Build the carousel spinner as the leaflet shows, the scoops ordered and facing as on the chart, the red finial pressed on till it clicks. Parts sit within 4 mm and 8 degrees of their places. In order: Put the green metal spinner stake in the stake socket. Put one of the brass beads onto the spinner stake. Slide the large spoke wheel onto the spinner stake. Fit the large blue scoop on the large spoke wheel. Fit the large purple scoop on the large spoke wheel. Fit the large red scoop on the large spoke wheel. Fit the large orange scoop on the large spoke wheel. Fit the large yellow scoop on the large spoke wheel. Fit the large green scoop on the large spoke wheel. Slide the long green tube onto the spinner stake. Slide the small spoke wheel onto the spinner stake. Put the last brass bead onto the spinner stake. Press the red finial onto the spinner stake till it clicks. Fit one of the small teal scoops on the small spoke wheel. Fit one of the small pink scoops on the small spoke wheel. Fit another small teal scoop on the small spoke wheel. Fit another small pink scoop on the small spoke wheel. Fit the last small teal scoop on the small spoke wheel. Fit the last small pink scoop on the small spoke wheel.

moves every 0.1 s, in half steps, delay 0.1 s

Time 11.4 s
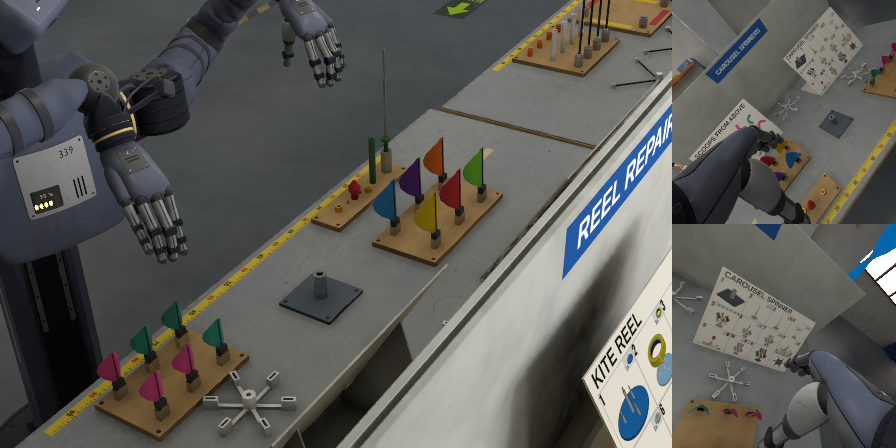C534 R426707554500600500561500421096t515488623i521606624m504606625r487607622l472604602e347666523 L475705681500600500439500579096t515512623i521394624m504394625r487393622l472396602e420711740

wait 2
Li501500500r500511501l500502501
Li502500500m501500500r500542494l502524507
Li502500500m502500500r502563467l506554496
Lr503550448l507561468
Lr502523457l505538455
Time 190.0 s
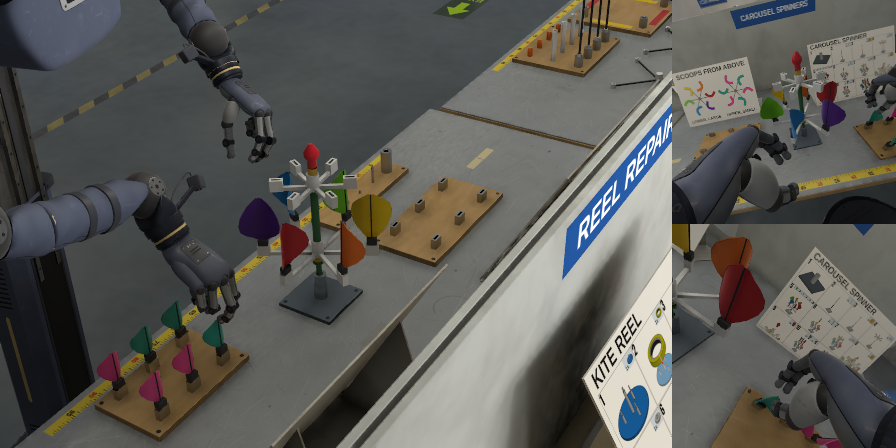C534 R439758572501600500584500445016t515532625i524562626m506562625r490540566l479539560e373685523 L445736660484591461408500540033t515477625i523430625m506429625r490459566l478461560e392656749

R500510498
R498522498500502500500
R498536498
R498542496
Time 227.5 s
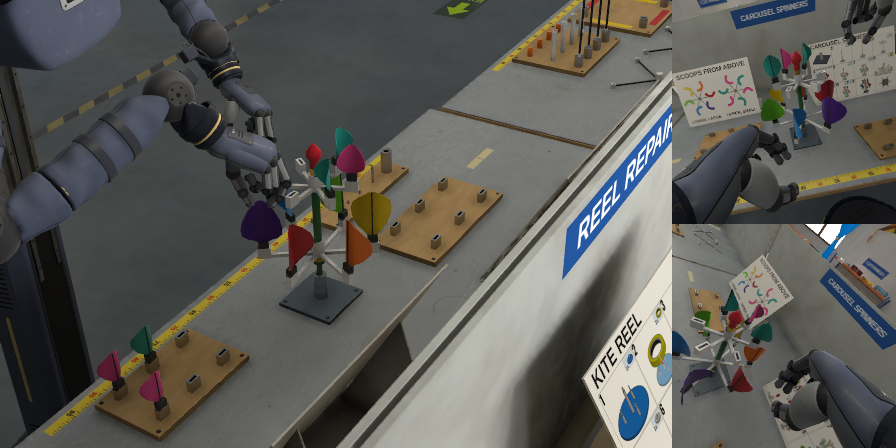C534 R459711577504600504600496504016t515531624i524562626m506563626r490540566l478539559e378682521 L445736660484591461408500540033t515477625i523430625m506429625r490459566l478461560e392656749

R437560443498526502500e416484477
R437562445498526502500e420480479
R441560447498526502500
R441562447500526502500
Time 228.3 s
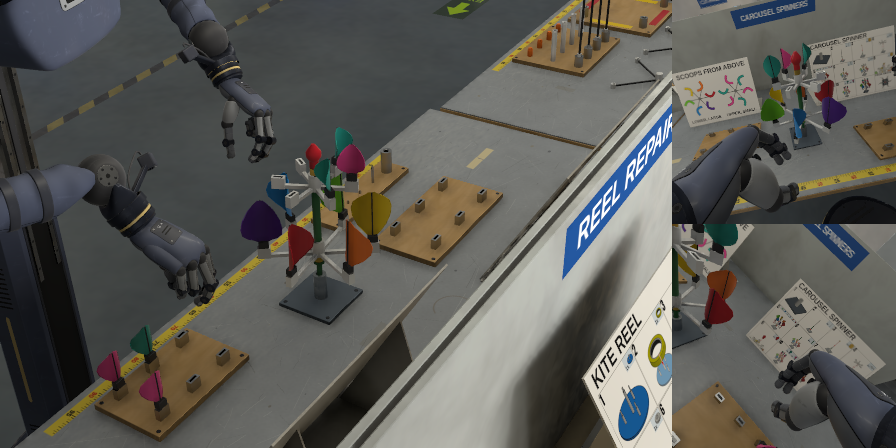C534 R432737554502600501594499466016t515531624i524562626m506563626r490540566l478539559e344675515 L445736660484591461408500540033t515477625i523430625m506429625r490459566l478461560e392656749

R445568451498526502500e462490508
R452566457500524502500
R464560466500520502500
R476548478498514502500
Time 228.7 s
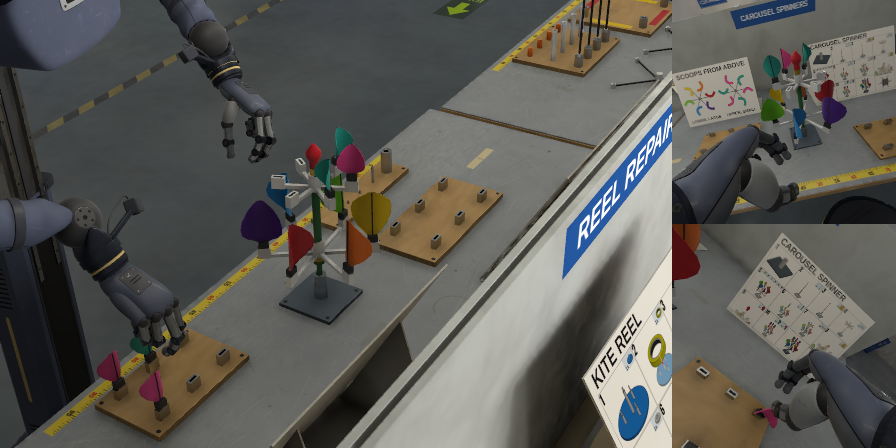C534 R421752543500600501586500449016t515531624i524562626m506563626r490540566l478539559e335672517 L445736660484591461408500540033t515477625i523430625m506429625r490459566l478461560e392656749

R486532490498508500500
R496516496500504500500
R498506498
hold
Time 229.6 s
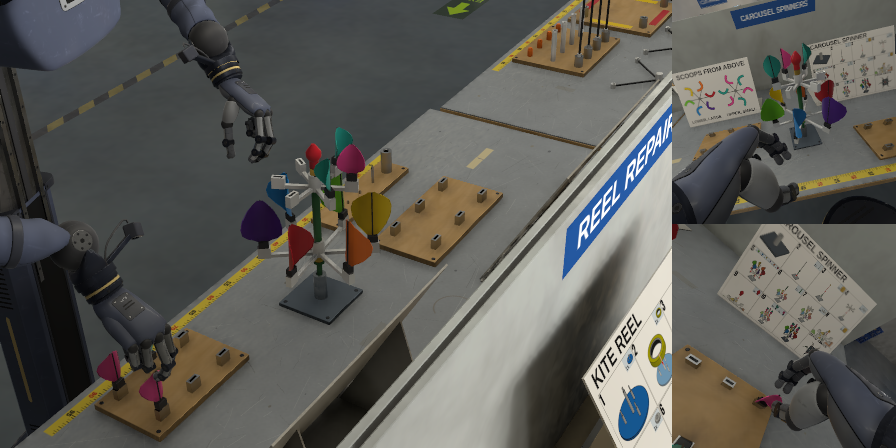C534 R418760541500600500583500445016t515531624i524562626m506563626r490540566l478539559e333675521 L445736660484591461408500540033t515477625i523430625m506429625r490459566l478461560e392656749

R498534498
R500520498
R500510500
hold
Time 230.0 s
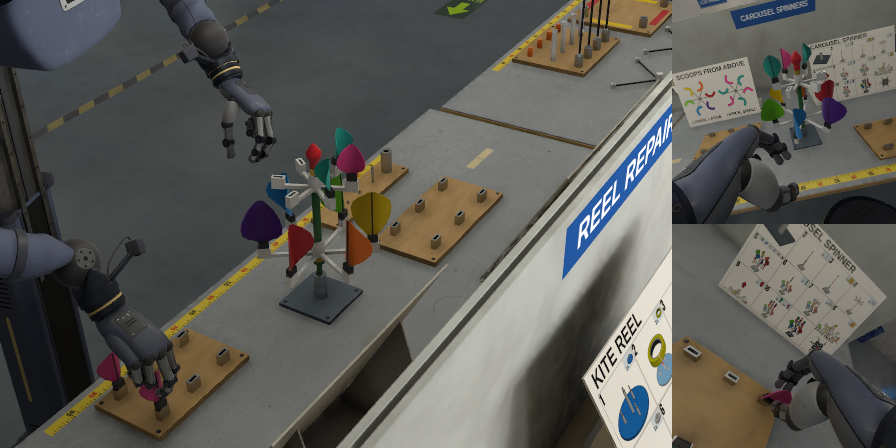C534 R418767541500600500583500445016t515531624i524562626m506563626r490540566l478539559e334678524 L445736660484591461408500540033t515477625i523430625m506429625r490459566l478461560e392656749

hold
Rt500505500i500495500m500495500
Ri500494500m500494500
Rt500505500i500494500m500494500
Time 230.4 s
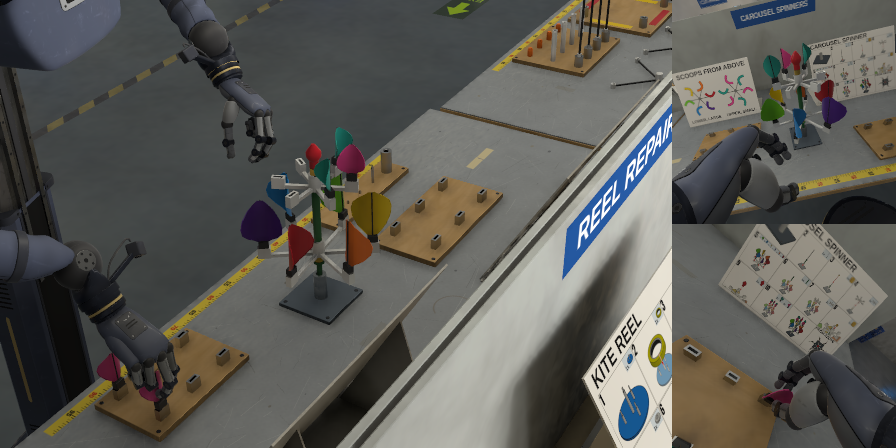C534 R418768541500600500583500445012t515533624i524560626m506560626r490540566l478539559e334678524 L445736660484591461408500540033t515477625i523430625m506429625r490459566l478461560e392656749

Rt500505500i500493500m500494500
Rt500505500i500494500m500494500
Rt500505500i500495499m500495499
Rt500502500m500499499
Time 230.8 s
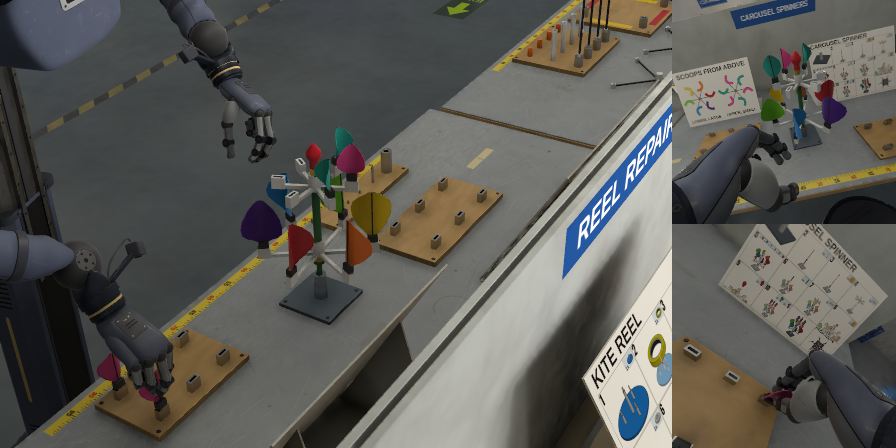C534 R418768541500600500583500445000t515539625i524553626m506553626r490540566l478539559e334678524 L445736660484591461408500540033t515477625i523430625m506429625r490459566l478461560e392656748

Rt501505498i499496498m500498498r500500499
Rt501509496i498494498m500496498r500500497l501500498
Rt501511496i498493498m500494498
Rr500500497l501501497
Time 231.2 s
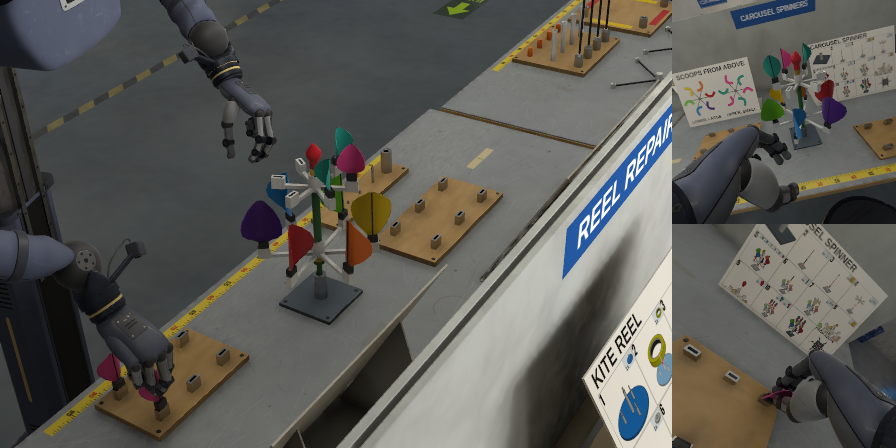C534 R418768541500600500583500445000t515540624i524551626m506552625r490540564l479539558e334678524 L445736660484591461408500540033t515477625i523430625m506429625r490459566l478461560e392656748

R500498500t501513495i498493497m499494497r500500497e504498494
R500490500t502516493i498492496m499494496r500500497l501500498e502494492
R500478500r500500497l500500498e498490490
R500462502t502516494r500500497l500500498e494484484
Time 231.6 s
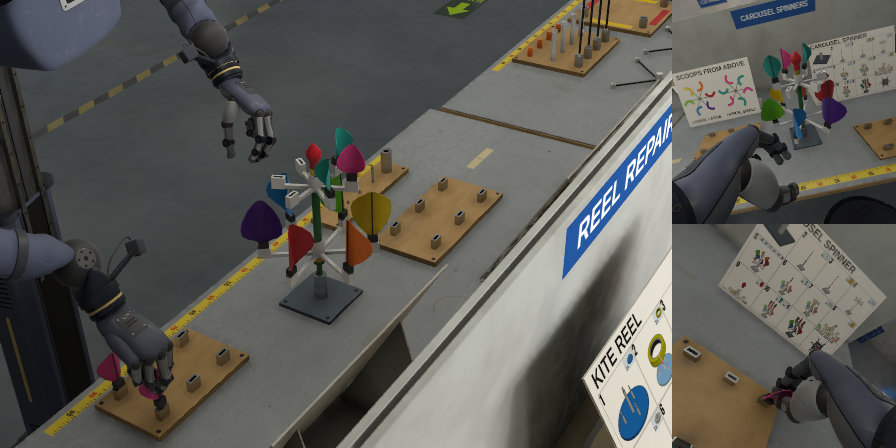C534 R418766541500600500583500445000t515541624i524551625m506551625r490540561l479540555e335678523 L445736660484591461408500540033t515477625i523430625m506429625r490459566l478461560e392656749

R502444504i497492497m500493497l500500498e494480478
R508426508498502500500r500501497l500501498e496478476
R514416516
R522412526500500498500
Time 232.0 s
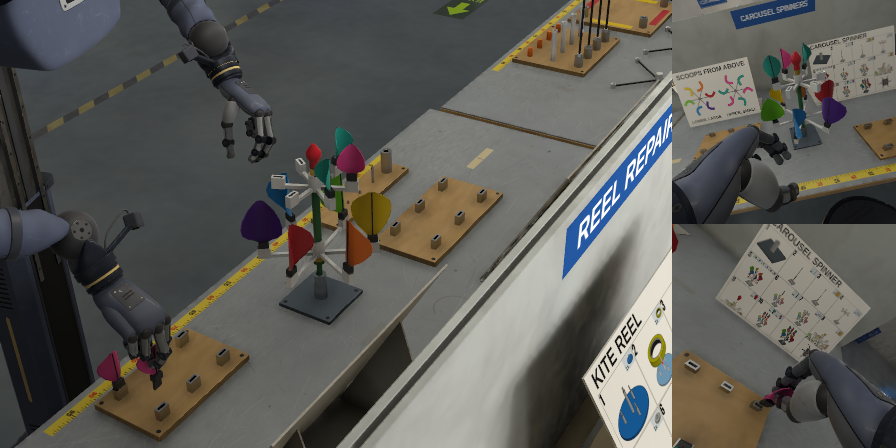C534 R419753542500600500583500444000t515541624i524551625m507551625r490541558l479540553e333674519 L445736660484591461408500540033t515477625i523430625m506429625r490459566l478461560e392656748

R528412536500500498500r500501499l500501499
R534418544
R539426550498502498500
R545430558r499501499e548550535
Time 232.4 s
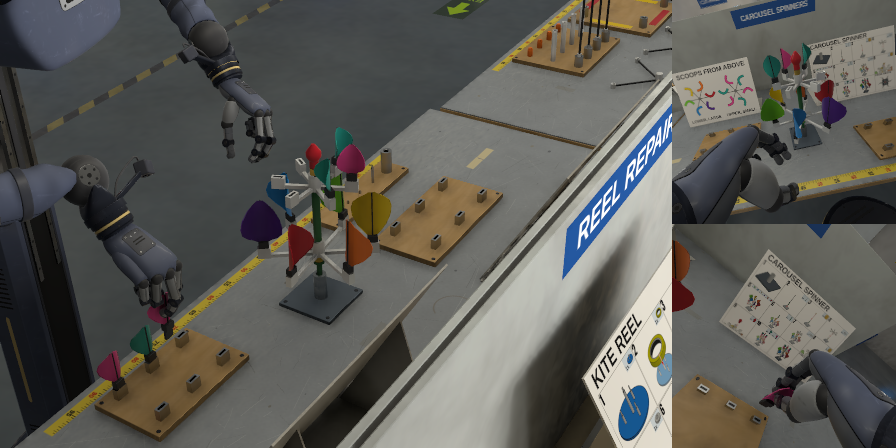C534 R426735550501600499583498444000t515541624i524551625m507551625r490542557l478542552e336675519 L445736660484591461408500540033t515477625i523430625m506429625r490459566l478461560e392656748

R551432561e564556543
R555436565500500498500e575558555
R557442569e581556565
R557448571e589550571
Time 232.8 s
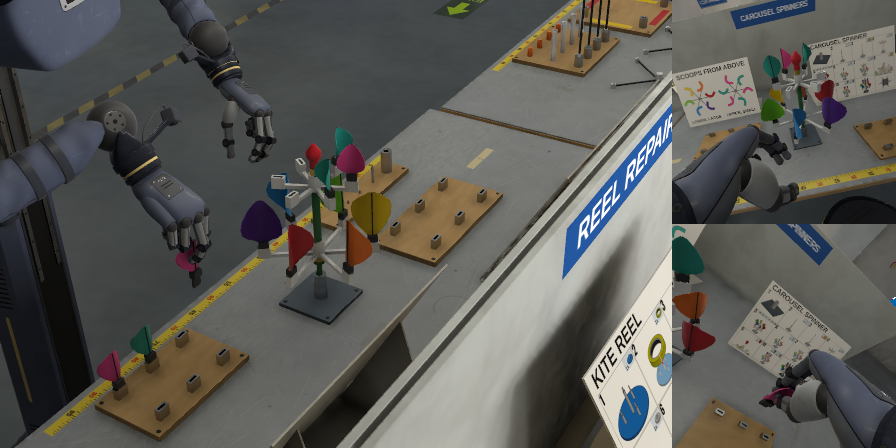C534 R437720563503600499582497443000t515541624i524551625m507551625r490542556l478542551e349687529 L445736660484591461408500540033t515477625i523430625m506429625r490459566l478461560e392656749

R557452571498502498500e593540573
R557456569
R557460569
R559464571
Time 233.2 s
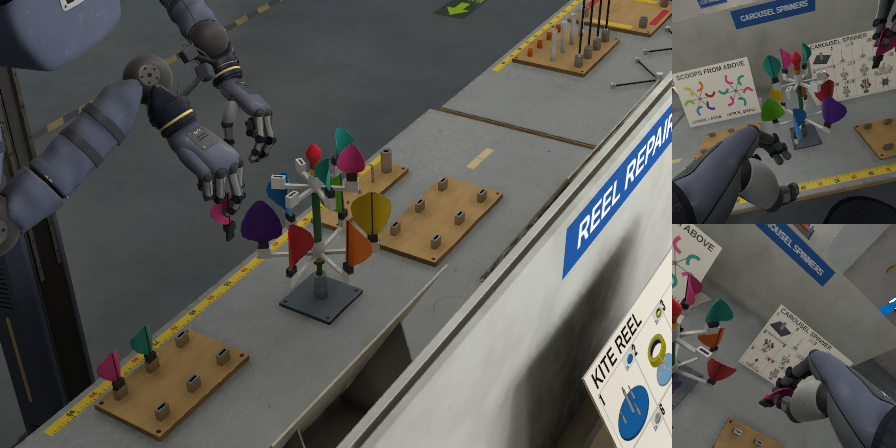C534 R450710578504600498581495442000t515541624i524551625m507551625r489542556l478542551e368695544 L445736660484591461408500540033t515477625i523430625m506429625r490459566l478461560e392656749

R561466575500500498500
R561470575
R559476575498500498500e575486565
R549490563e559486549
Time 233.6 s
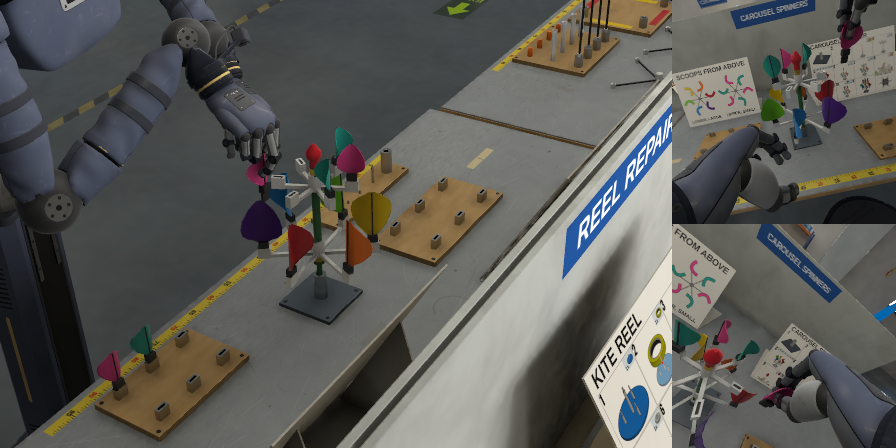C534 R463703594505600497581495442000t515541624i524551625m507551625r489542556l478542551e387696560 L445736660484591461408500540033t515477625i523430625m506429625r490459566l478461560e392656748

R539504548500500498500e542486528
R522512528e528490506
R510512512e516494494
R502508502e506498492
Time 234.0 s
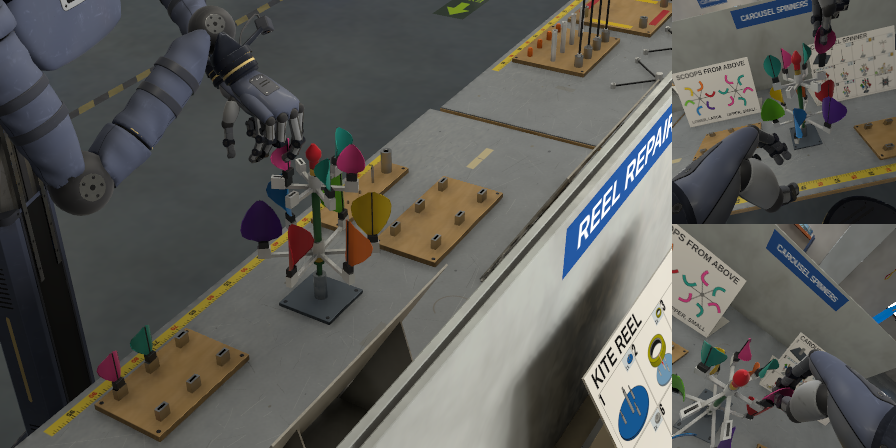C534 R470704603505600496581494442000t515541624i524551625m507551625r489542556l478542551e397693567 L445736660484591461408500540033t515477625i523430625m506429625r490459566l478461560e392656748

hold
R500500500
hold
hold
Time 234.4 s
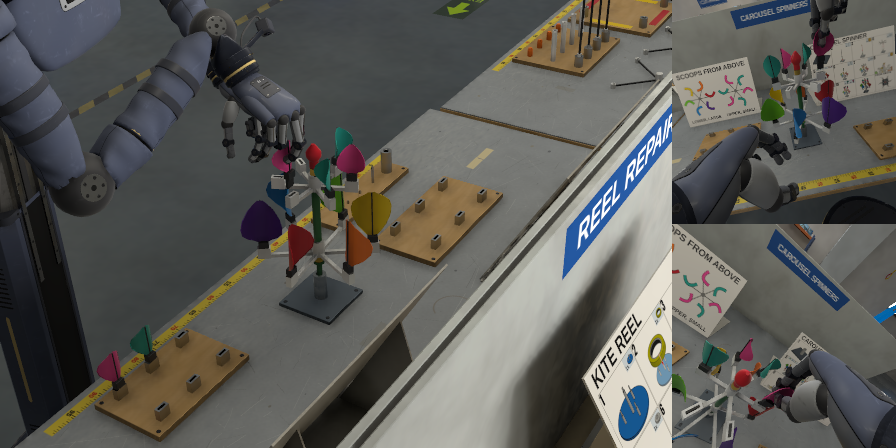C534 R471705603506600497581494442000t515541624i524551625m507551625r489542556l478542551e398693566 L445736660484591461408500540033t515477625i523430625m506429625r490459566l478461560e392656749

R500504498498502498500
R500506498496504496500
R500508498494506496500
R500506498496504496500
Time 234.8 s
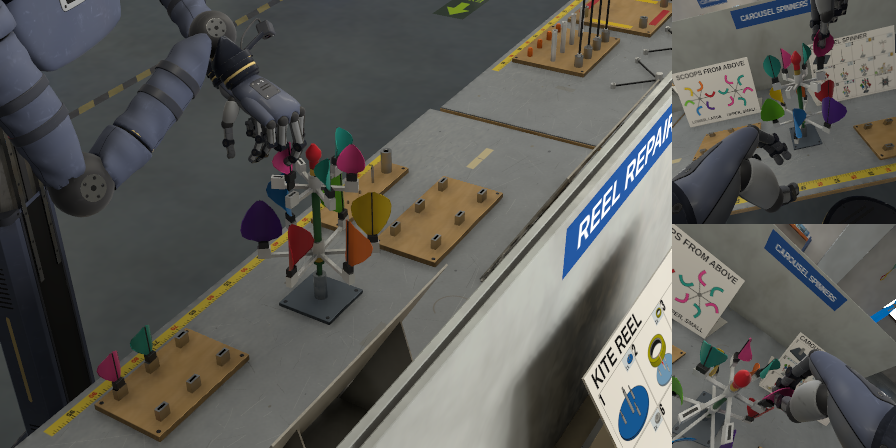C534 R471706603507600495580491441000t515541624i524551625m507551625r489542556l478542551e398693566 L445736660484591461408500540033t515477625i523430625m506429625r490459566l478461560e392656749

R500504500498502498500t503515494m498492496r500501500
hold
hold
hold
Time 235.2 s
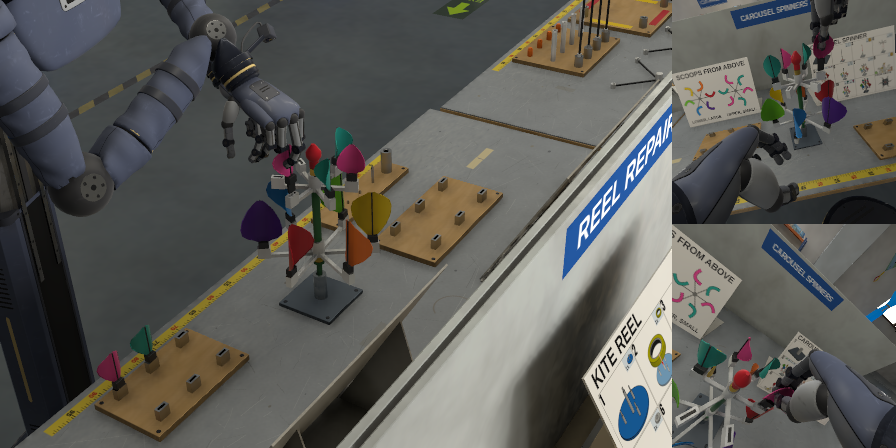C534 R471706603508599493579489439000t515541624i524551625m505551625r490543556l478542551e397693566 L445736660484591461408500540033t515477625i523430625m506429625r490459566l478461560e392656749

R500500498
R500500498500498498500
R498502498
R498504498502498498500
R500508498502498500500
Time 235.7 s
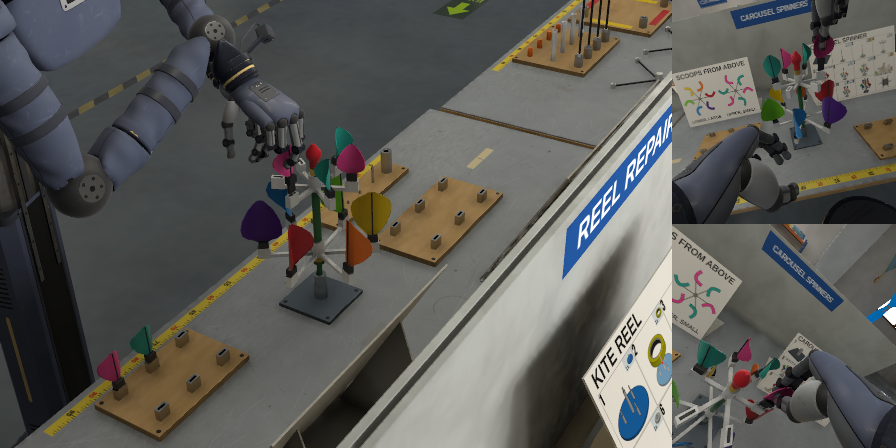C534 R471707603509599493579488440000t515541624i524551625m505551625r490543556l478542551e397694566 L445736660484591461408500540033t515477625i523430625m506429625r490459566l478461560e392656749

R500514498
R500520500
R500522500
R500518500
